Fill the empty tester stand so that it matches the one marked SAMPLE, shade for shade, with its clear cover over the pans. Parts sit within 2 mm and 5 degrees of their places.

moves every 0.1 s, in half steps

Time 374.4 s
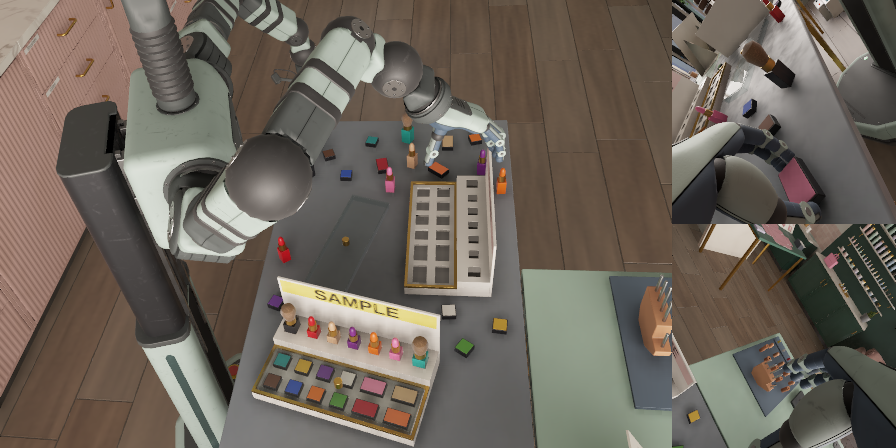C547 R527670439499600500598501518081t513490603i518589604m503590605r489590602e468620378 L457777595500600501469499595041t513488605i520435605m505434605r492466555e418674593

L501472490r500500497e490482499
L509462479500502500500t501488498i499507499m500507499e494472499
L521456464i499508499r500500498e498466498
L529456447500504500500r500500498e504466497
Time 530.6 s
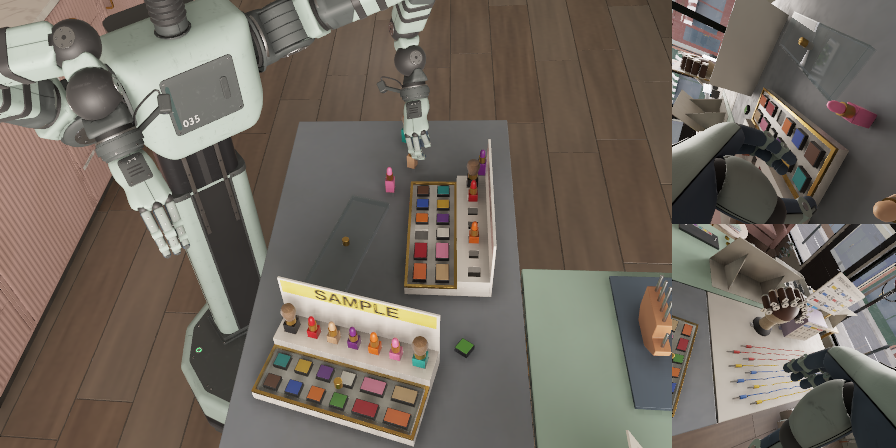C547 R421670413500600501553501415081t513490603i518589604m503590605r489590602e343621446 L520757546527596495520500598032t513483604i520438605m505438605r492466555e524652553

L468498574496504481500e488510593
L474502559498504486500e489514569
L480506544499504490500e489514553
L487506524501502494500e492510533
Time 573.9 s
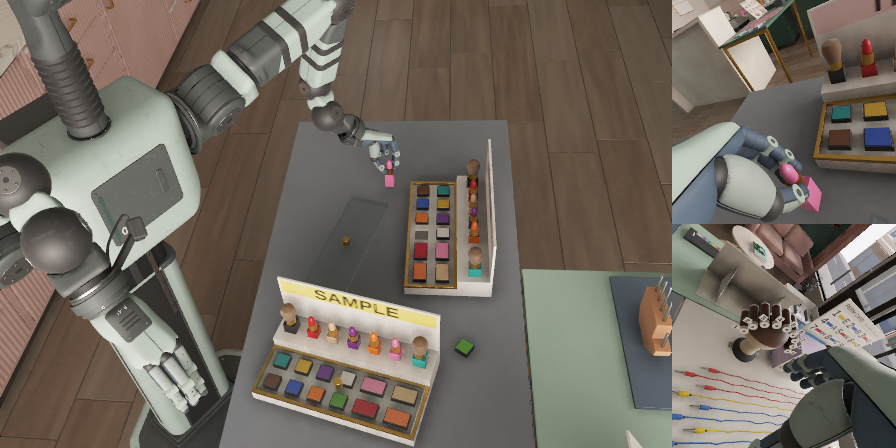C547 R432670353500600501576501435081t513490603i518589604m503590605r489590602e348621361 L501762537522593470419500441009t513472604i520450605m505449605r492466551e479654536

L513426476r500500498
L521422460502500498500t501493498r500499498e515424417
L529426447502498498500e514424397
L536434438502498500500
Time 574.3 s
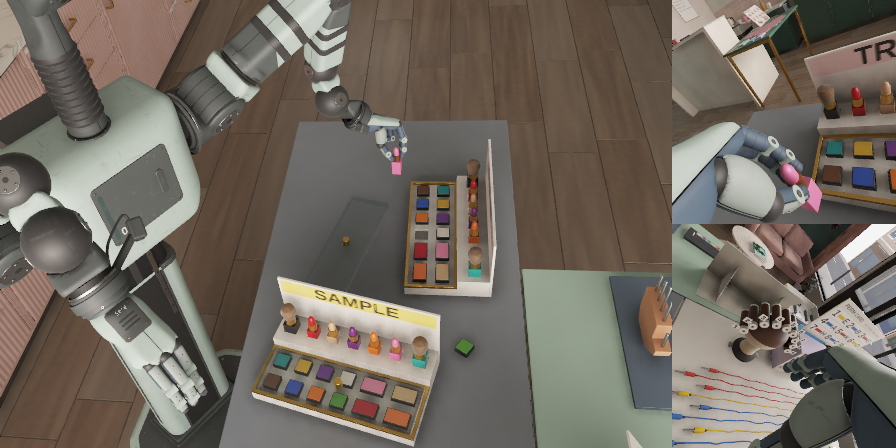C547 R432670353500600501576501435081t513490603i518589604m503590605r489590602e348621361 L507746529523593472420501440010t512472604i520450606m506449605r492465549e482638519

L541442431
L544452425502500500500r500499499
L546462423502498500500e485464369
L549470420502498500500e480480374
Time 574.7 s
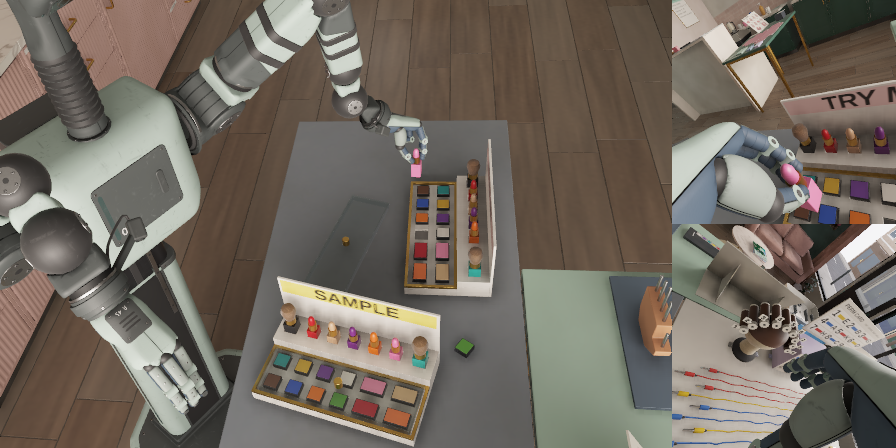C547 R432670353500600501576501435081t513490603i518589604m503590605r489590602e348621361 L517736512523594474420502440010t513472604i520450606m506449605r492464548e479626491

L551478420502498500500e479496380
L551488418502498500500e480508388
L551496418502498500500
L551508418502498500500
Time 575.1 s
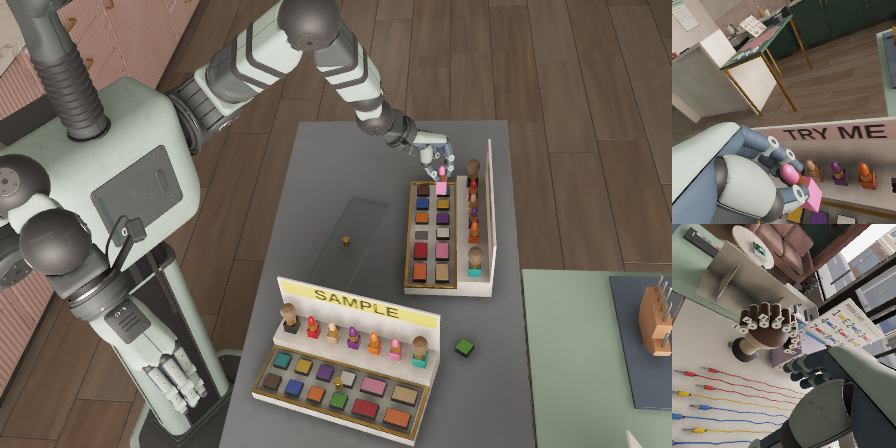C547 R432670353500600501576501435081t513490603i518589604m503590605r489590602e348621361 L528733494523594476421503439010t513472604i520450606m506449605r492464547e475627468

L551520420502498498500
L546534427502498498500
L541550437502498500500
L530560456
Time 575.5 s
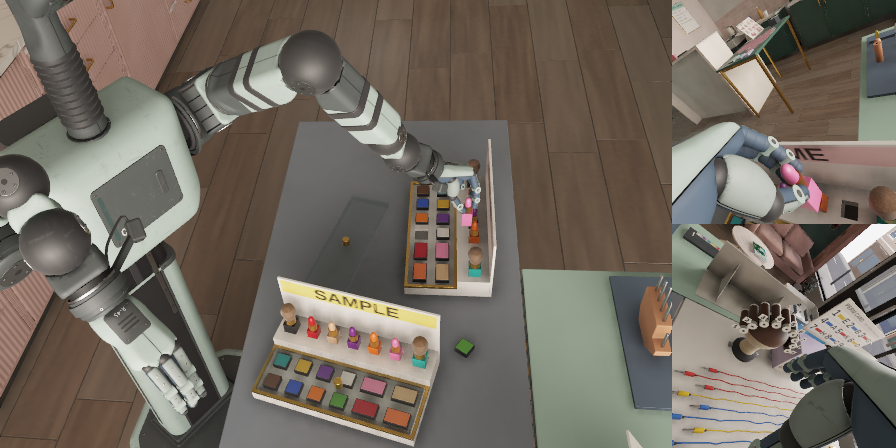C547 R432670353500600501576501435081t513490603i518589604m503590605r489590602e348621361 L539741477523595478422504438010t513472604i520450606m506449605r492464547e475638455

L515562476500498500500
L505556491
L500544498502500498500
L498528500
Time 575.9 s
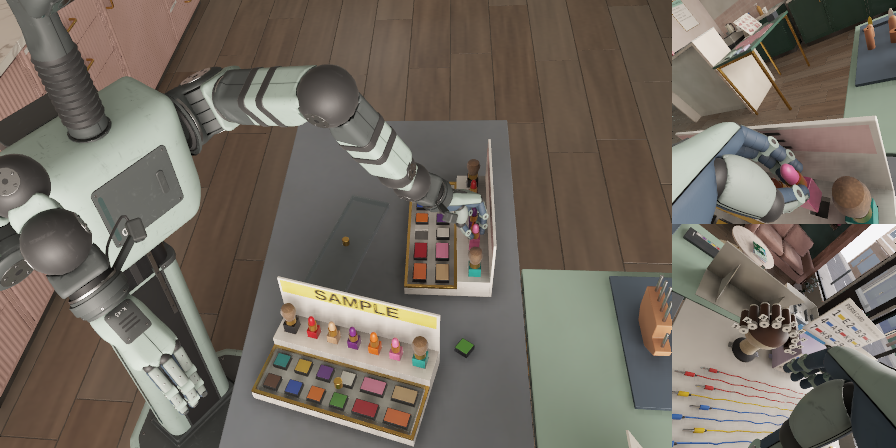C547 R432670353500600501576501435081t513490603i518589604m503590605r489590602e348621361 L541753474523595479422505437010t513472604i520450606m506449605r492464547e479649451

hold
L498500502
hold
hold
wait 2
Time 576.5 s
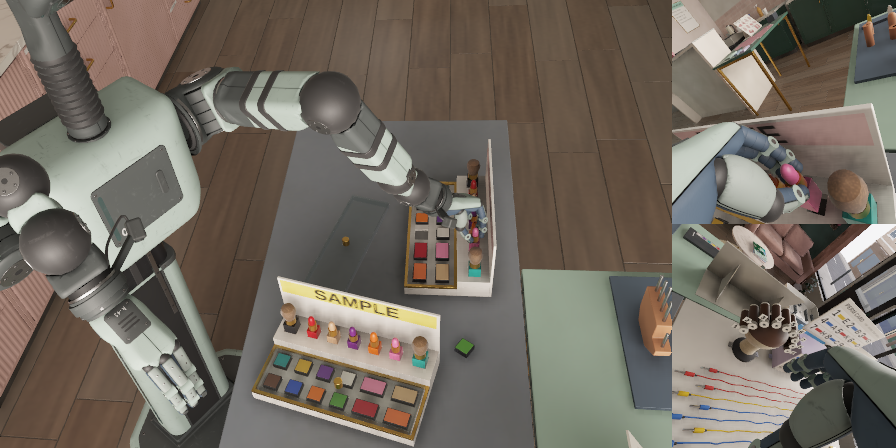C547 R432670353500600501576501435081t513490603i518589604m503590605r489590602e348621361 L541755474524595479422505437010t513472604i520450606m506449605r492464547e480651451

L500500502t502492498i499504498m499503499
hold
hold
hold
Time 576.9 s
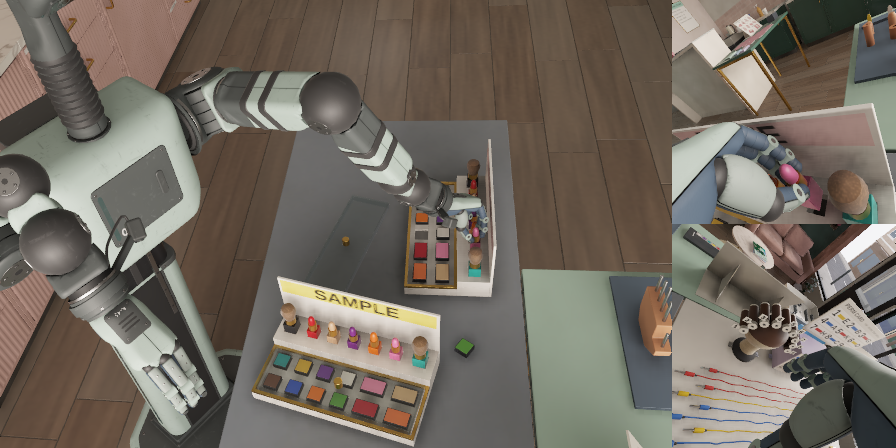C547 R432670353500600501576501435081t513490603i518589604m503590605r489590602e348621361 L542755474523595479422505437009t513472604i520450605m505450605r492464547e480651451

L498500502496498499500
L497506504492496499500
L497508504494496499500
L499508504496498499500
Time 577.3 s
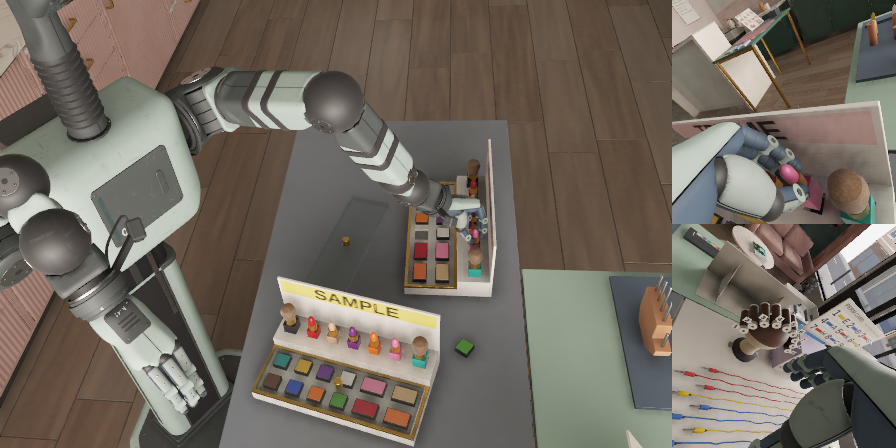C547 R432670353500600501576501435081t513490603i518589604m503590605r489590602e348621361 L542756474524594476424503435009t513472604i520450605m505450605r492464547e481651452

L500508502
L498508502
L498508500
L498508500
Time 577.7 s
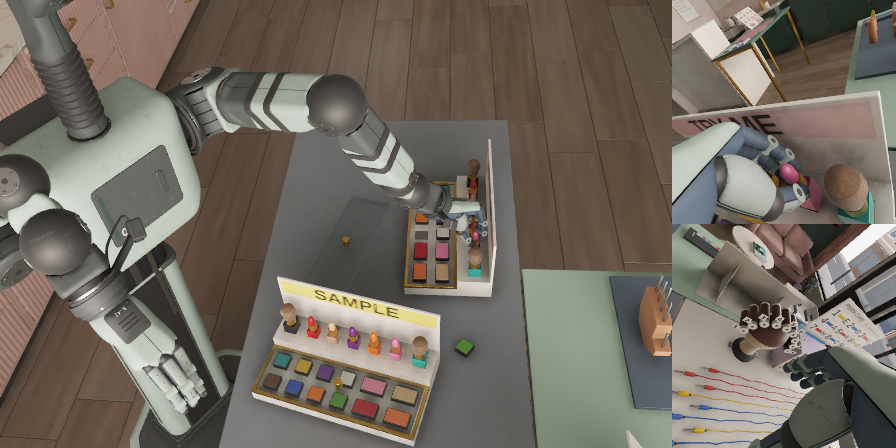C547 R432670353500600501576501435081t513490603i518589604m503590605r489590602e348621361 L542758474524594475424503435009t513472604i520450605m505450605r492464547e482653453

L498508502
L498510502
L500510502
L500510502
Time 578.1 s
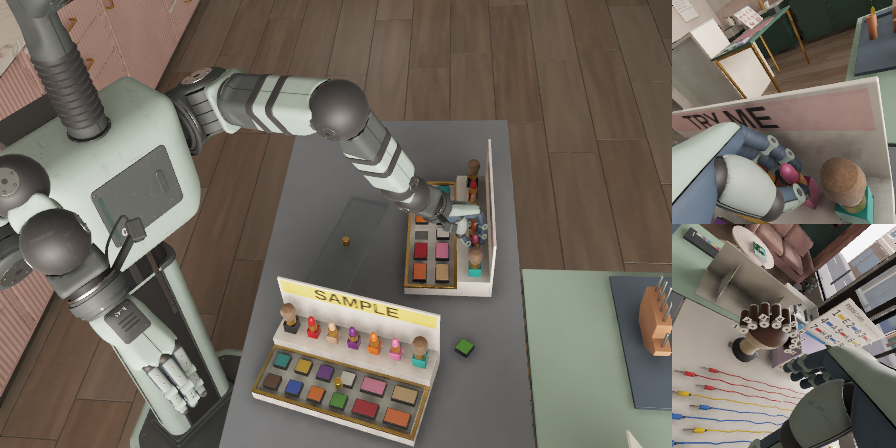C547 R432670353500600501576501435081t513490603i518589604m503590605r489590602e348621361 L542761474524594475424503435009t513472604i520450605m505450605r492464547e483655452

L498508502
Lt500493498i498505498m501502499
hold
hold
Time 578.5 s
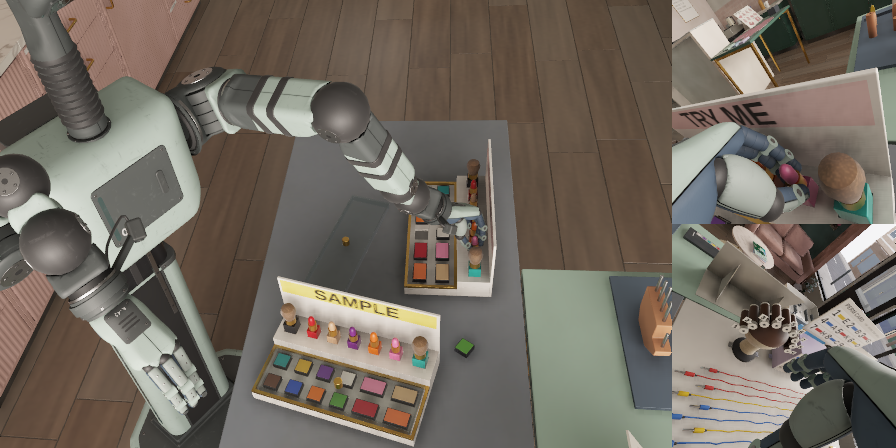C547 R432670353500600501576501435081t513490603i518589604m503590605r489590602e348621361 L542762474524594475424503435009t513472604i519450605m506449605r492464547e483656452

Lt500496499i500503499m500501499
Lt501500500i501500500m499500500
hold
Lt501501500i500499500m500499500
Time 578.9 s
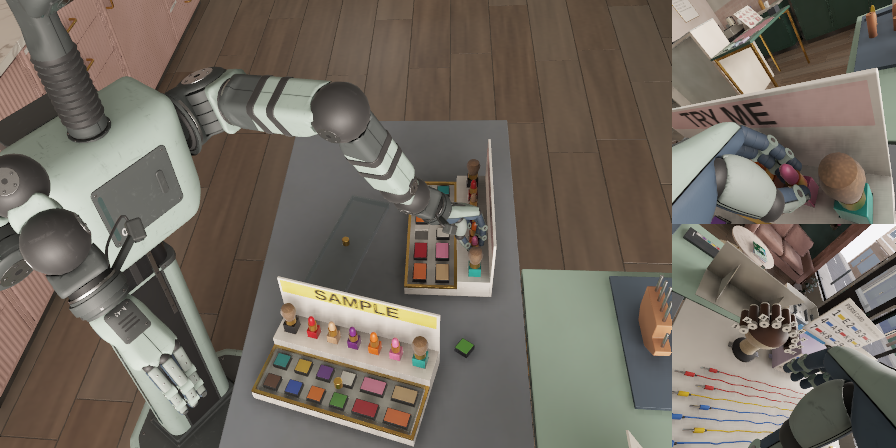C547 R432670353500600501576501435081t513490603i518589604m503590605r489590602e348621361 L542762474524594475424503435011t513473604i520449605m505449605r492464547e483656452

Lt500501500i500499500m500499500
Lt500501500i500498500m500498500
Lt500504500i500496500m500496500
hold
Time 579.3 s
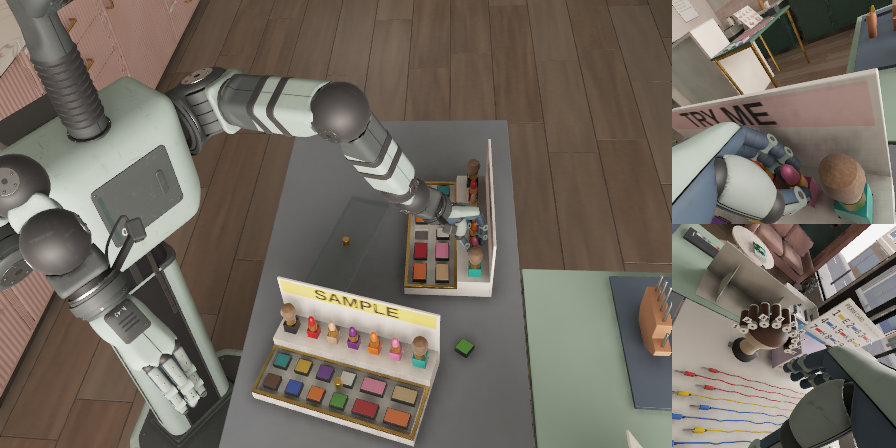C547 R432670353500600501576501435081t513490603i518589604m503590605r489590602e348621361 L542762474524594475424503435017t513475604i520446605m505446605r492464547e483656452

Lm500497500r500501503
Li500498500r500501504
L498496500r500501505
L498490502r500501505
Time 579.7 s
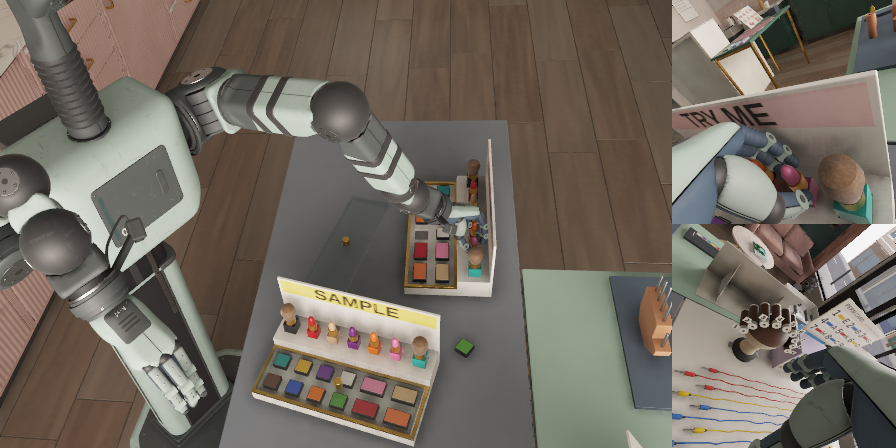C547 R432670353500600501576501435081t513490603i518589604m503590605r489590602e348621361 L542761474524594475424503435021t513477604i520443605m505444605r492465552e483656452

L498478502r500501504e493486495
L498466500t499501500
L497450494
L494436485
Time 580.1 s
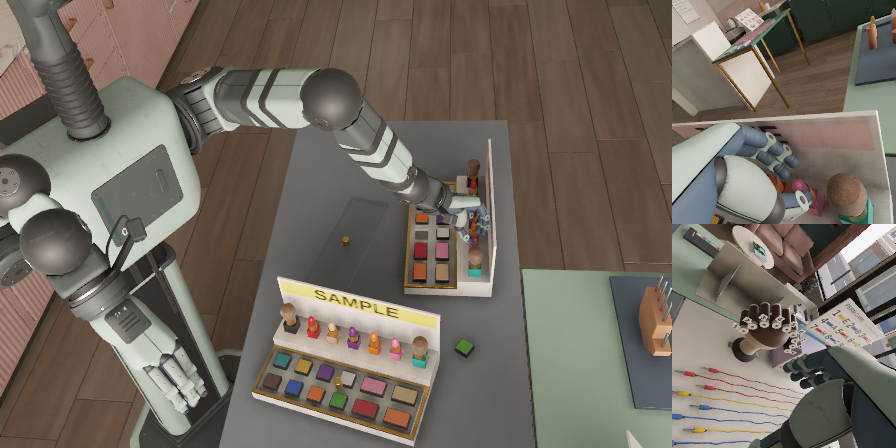C547 R432670353500600501576501435081t513490603i518589604m503590605r489590602e348621361 L541752473524594475424503435022t513478604i520443605m505444605r492466555e480650452

L493432475500504500500
L493436465500514500500
L491446459502522502500
L492458457502530502500
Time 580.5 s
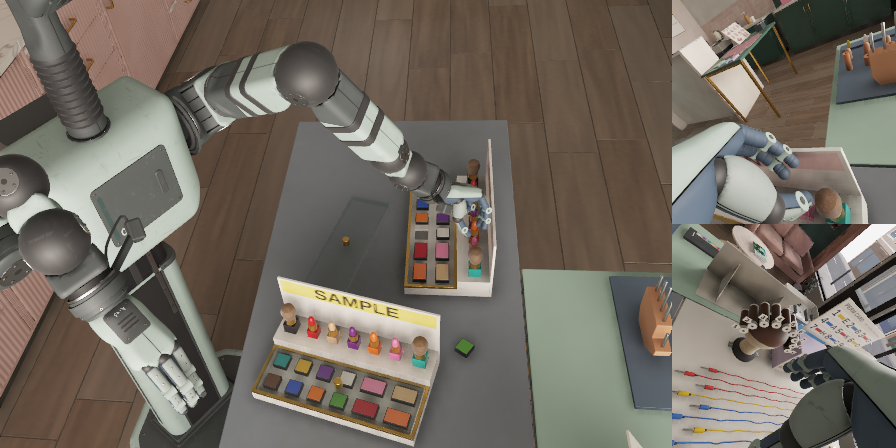C547 R432670353500600501576501435081t513490603i518589604m503590605r489590602e348621361 L540739465521594473416503445022t512478604i520443605m505444605r492466555e473638452

L492466455502534502500
L490474452502534502500
L489480448502534502500
L489486446502536502500
